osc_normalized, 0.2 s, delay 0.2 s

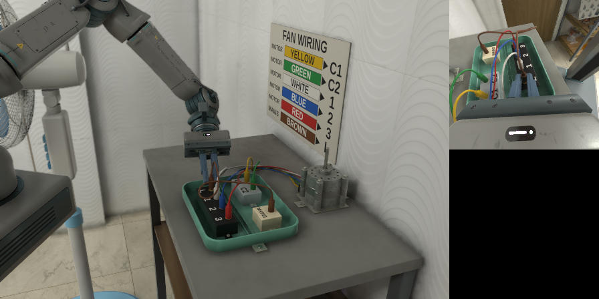R 333 -374 59, -76 -31 -57, -38 93 0, 11. Base. Camera -452 -597 491, 89 22 -40, 24 -97 0

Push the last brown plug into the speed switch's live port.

[0.001, 0.001, -0.016, -0.007, 0.001, -0.001, 1.00, 0.000, 0.000, 0.000]
